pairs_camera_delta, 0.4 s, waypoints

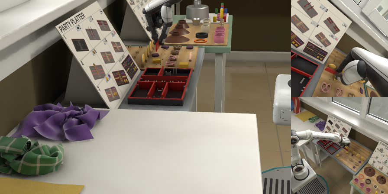R 45 -214 1771, 1 93 37, -96 -10 27, 0, tips 22 53 177, 24 72 178, 9 64 89, -14 61 79, -31 60 72. Base. Camera 1266, -4 -93 -35

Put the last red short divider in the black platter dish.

position x=+38 y=+61 z=-114 rotation rx=-0.7 ry=+1.2 rz=+0.1 thumb thumb_x=+2 thumb_y=+16 thumb_z=-5 index index_x=+1 index_y=-7 index_z=-2 middle middle_x=+0 middle_y=+0 middle_z=+0 ring ring_x=+0 ring_y=+0 ring_z=+0 little little_x=+1 little_y=-1 little_z=+1 | base forward=+0 left=+0 turn_left=+0.0
